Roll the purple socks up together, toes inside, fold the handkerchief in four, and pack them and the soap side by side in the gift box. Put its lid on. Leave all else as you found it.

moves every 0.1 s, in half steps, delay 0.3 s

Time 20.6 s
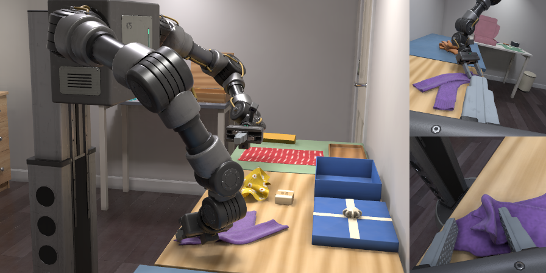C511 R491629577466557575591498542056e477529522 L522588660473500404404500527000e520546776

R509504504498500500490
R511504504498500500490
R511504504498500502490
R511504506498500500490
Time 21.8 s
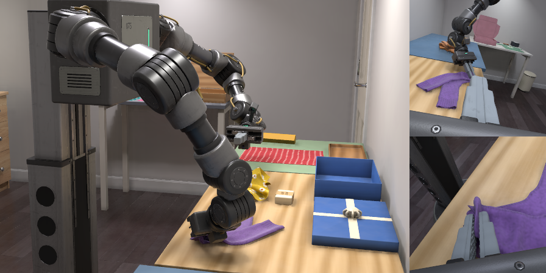C511 R496628579466557575591499542006e480530524 L522588660473500404404500527000e520546776

R550408515
R541408525500502500500
R535410534502504500500
R534406553510514500500
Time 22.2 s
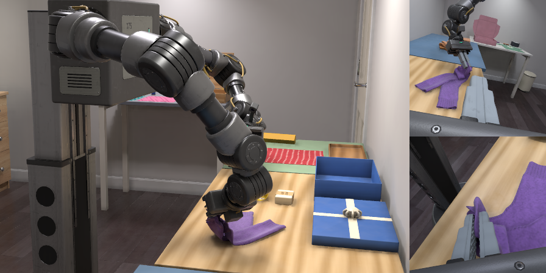C511 R505614580466557575591499542006e482521525 L523588660473500404404500527000e520546776

R540400572520526500500
R547392587531538502500
R554386593541546502500
R559384597547552501500
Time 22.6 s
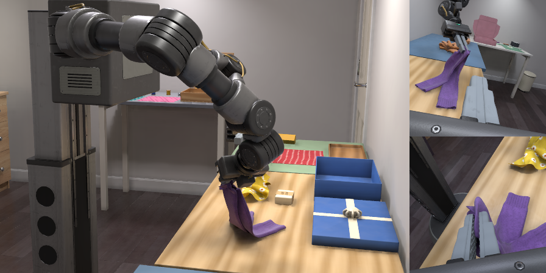C511 R513595589471554579593497536006e481511523 L523588660473500404404500527000e520546776

R559386595549554503500
R555396585547550503500 L500496500
R549410574545544504500 L500492500
R536434552535532503500 L500492500500502500500
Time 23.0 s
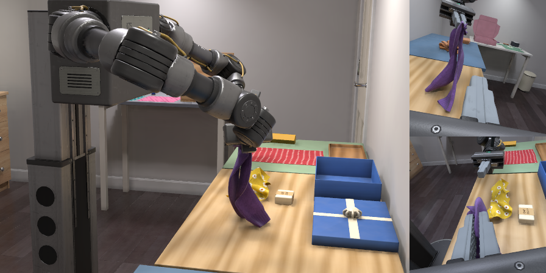C511 R524572609498530595600493504006e471519515 L523588660473500404404500527000e520546776

R525456534525522503500
R513478516514514499500 L500500500
hold
R500498500502502500500
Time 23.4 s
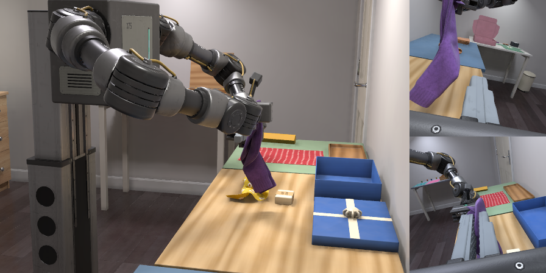C511 R532556622523505597597499477006e467532515 L523586660472500404404500528000e520546776

hold
hold
hold
R498502500502500502500
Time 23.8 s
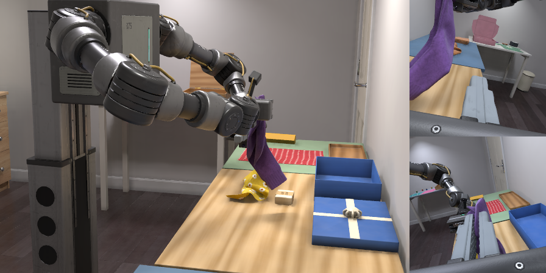C511 R533554623527501596596500473006e466535516 L523586660472500404404500528000e520546776

R498504500505500515500e502498500
R498506500511500535500
R500510500518500564500
R500514500527500589500
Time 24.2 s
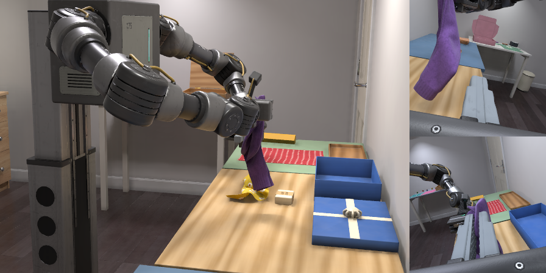C511 R533554623527500596596502473006e466535516 L523586660472500404404500528000e520546776

R498518498532500604500
R498518498535502611500e493520503
R500518498533502608500e493520503
R500518500532500604500e493522505
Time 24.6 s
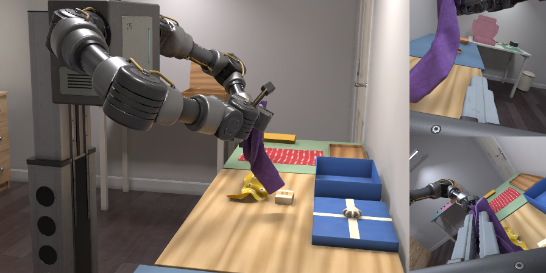C511 R533556623527500596583551477006e466537516 L523586660472500404404500528000e520546776

R500516500528500596490 L500500500
R500514500528500592500
R500514500527500590500
R500514500527500590500
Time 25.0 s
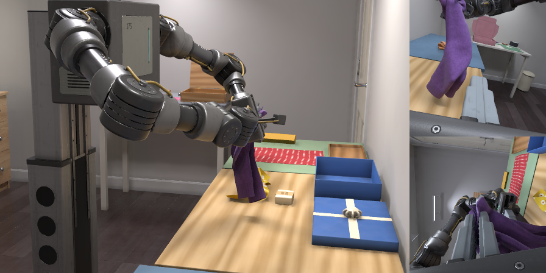C511 R533560623527500596524597494006e464542517 L523586660472500404404500528000e520546776

R500516500527500589500
R500514500527500590500e497514505
R500514500527500590500
R500514500527500590500
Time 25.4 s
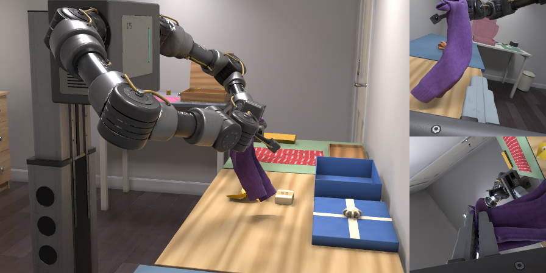C511 R533563623527500596461591511005e463546518 L523586660472500404404500528000e520546776

R498516500527500589500 L497500496
R500514500527500589500 L496500489
R500514500527500590500 L486500470
R500514500527500590500e495516507 L478502449
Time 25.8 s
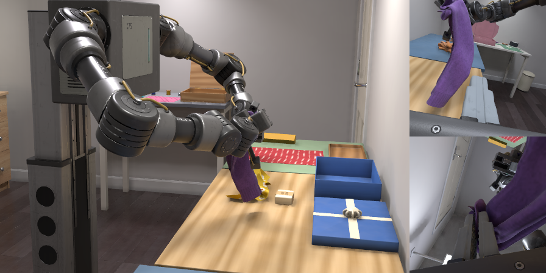C511 R533566623527500596415547524005e462550519 L523586660472500404404500528000e520546776

R500514500527500590500e495516507 L470504426
R500516500527500590500e493518507 L467504413
R500516500530500596500e494522509 L463504401
R500516500532500602500 L462504397
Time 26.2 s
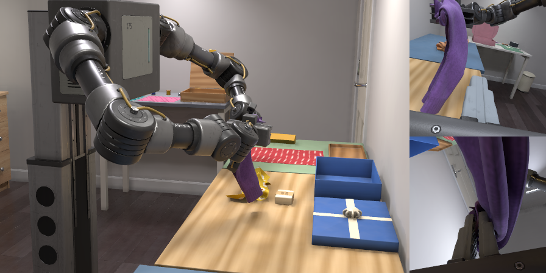C511 R533569623528500596405482527005e460554521 L520587652472500404404500528000e521548773

R500518500533500610500 L467506400
R498518500534500614500 L472506408
R498518500533500608500 L483506424
R500516500530500594500e494518511 L497504440
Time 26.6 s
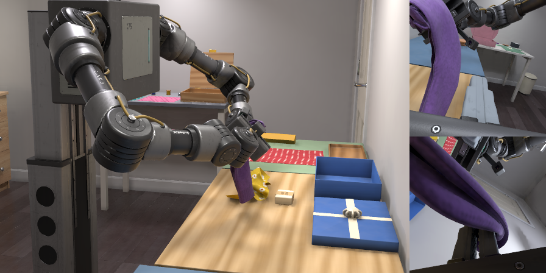C511 R533573623528500596440422517005e459558523 L513588632472500404404500528000e526557758

R500512500521500567500 L519504460
R500506502512500541500 L538502474
R500502502506500519500 L559502481
L577502479
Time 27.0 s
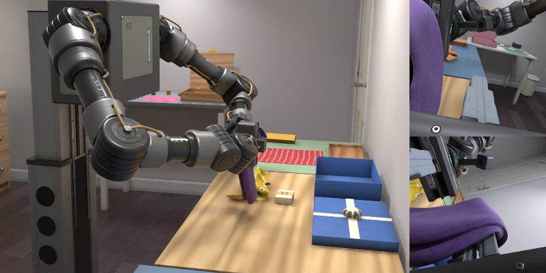C511 R533576623527500596507400498005e457564525 L510589617472500404404500528000e528563744

L583502476
L581498476
L575484478
L571466478
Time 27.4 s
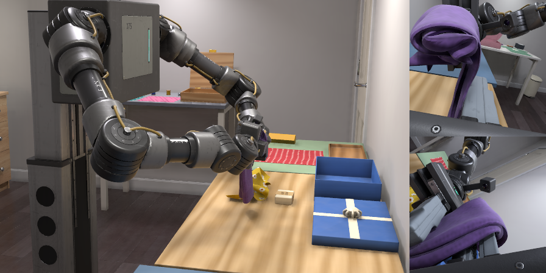C511 R533576623527500596520402494005e457564526 L523589613472500404404500528000e531562738

L554452484e523464481
L537442489
L517432495
R498500500500500502500 L504426499
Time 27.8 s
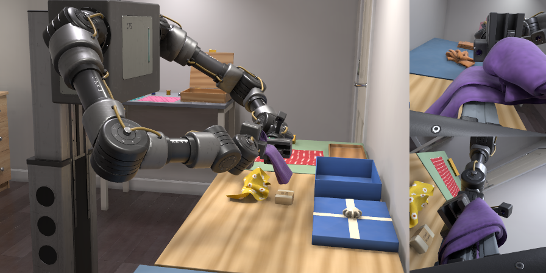C511 R533577623527500596520402494005e457564526 L539585608472500404404500528000e534558732

L483426507
L462434513
R500500500 L444456517
L434476519
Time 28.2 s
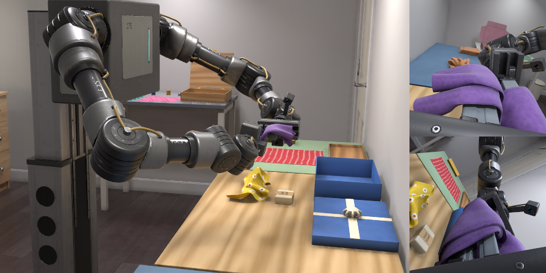C511 R533577623527500596520402494005e457564526 L542571608472500404404500528000e538550732

L429494522
L425500522
L423516525
L427530524500500500500e483524519
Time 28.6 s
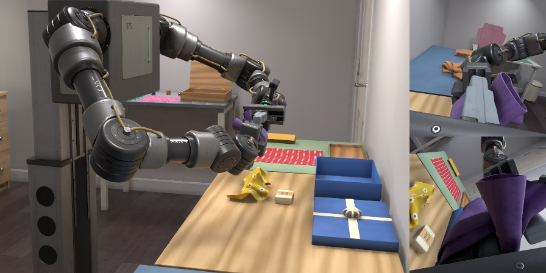C511 R533577623527500596520402494005e456564526 L530563611472500404404500528000e539547739

L450528526504500499500
L477514531511500496500
L505496550529500490500
L525484569542500488510
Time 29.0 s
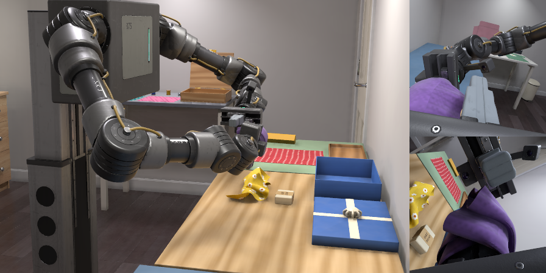C511 R533577623527500596520402494005e457564526 L515567615473501404404500527000e535551744

L528482564550500484500
L523488545554502484528
L523494522556502483500
L528498509558500483524e535370440
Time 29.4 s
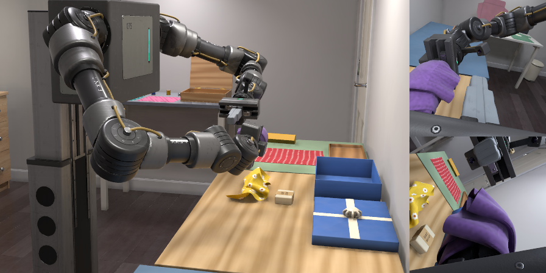C511 R533577623527500596520402494005e457564526 L517566626474523406404500527004e537540752

L533500502560500483500
L540498498560500483525
L542496498558500483500
L542496498556500483524
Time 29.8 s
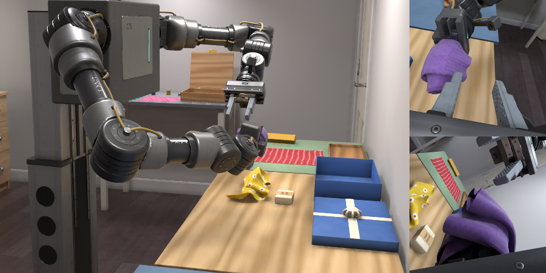C511 R533577623527500596520402494005e456565526 L522565631478559422404500527048e543516748

L540498496552500484500
L534498496544500486525
L526498497533500490500
L516498499519500494500
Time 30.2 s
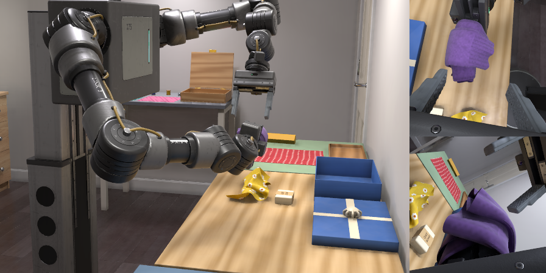C511 R533577623527500596520402494005e457565526 L530565631486586451404500528085e546493728

L510498500509500496500
hold
hold
hold
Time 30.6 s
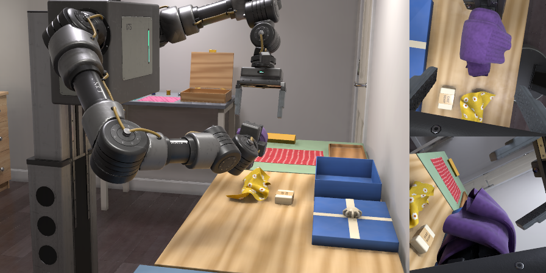C511 R533577623527500596520402494005e457565526 L535564630491595469404500528105e544482712

L497518493
L495540487
L492564481e506534468
L492574477500498500460e507546464
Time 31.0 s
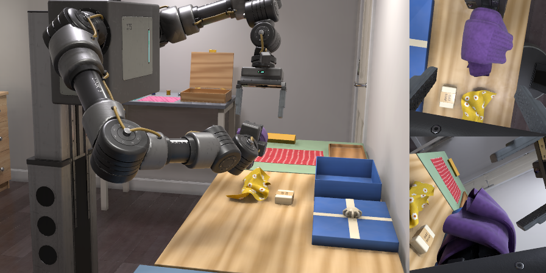C511 R533577623527500596520402494005e457565526 L535564630492595470404500528105e544482711

L492566481500498500460e507546470
L495548485500500500460e504536479
L497526493500500500460
L498510498500500500460
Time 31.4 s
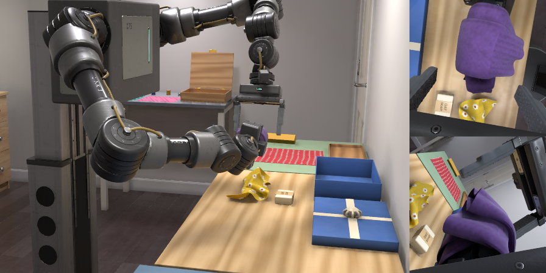C511 R533577623527500596520402494005e457564526 L534577626492595470404500527104e545488706

L500500500500500500460
L500498500500500500460
L500500500500500500490
L500500500500500500490
